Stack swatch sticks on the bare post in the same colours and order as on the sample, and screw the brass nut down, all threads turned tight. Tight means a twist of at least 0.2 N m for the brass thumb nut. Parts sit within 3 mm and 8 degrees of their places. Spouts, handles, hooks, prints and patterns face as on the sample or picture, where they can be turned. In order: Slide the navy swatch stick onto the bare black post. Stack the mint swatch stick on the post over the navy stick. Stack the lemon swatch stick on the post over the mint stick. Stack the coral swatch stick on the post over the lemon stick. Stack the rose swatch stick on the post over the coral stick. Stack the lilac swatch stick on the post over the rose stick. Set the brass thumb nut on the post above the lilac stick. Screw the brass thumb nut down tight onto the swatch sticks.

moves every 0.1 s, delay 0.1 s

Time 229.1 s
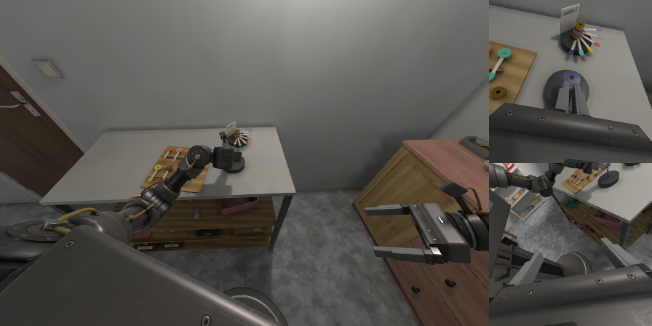C547 R575600290421556523543524587110e655579219 L485638395506564576600501491008e420625320

hold
L500500500
hold
hold
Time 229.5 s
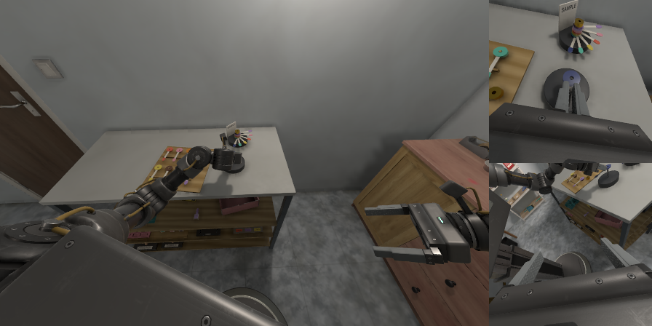C547 R575600290421556523543524587110e655579219 L485639395507564576600501491008e419624320

L501500500
L501502500502500499500
L500504500503500499500
L499506499503500500500
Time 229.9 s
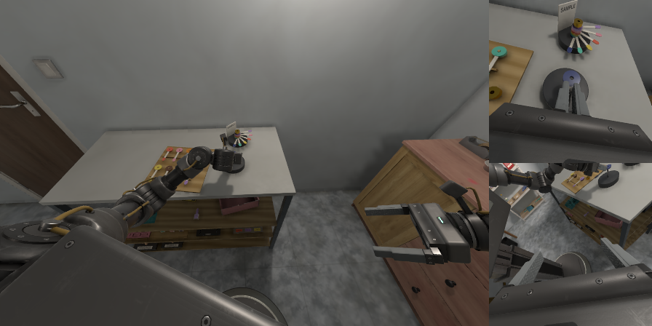C547 R575600290421556523543524587110e655579219 L485640395507563578600500491008e415620323

L499506499503500500500
L499505499
hold
hold
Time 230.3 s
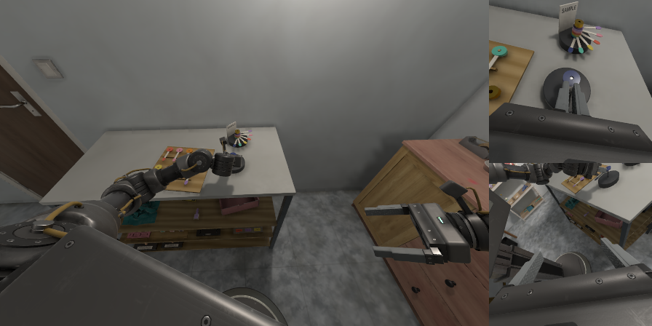C547 R575600290421556523543524587110e655579219 L485642395507560579600500491008e410613326

hold
hold
L501501500501500500500
L501503500502500499500
L500505500
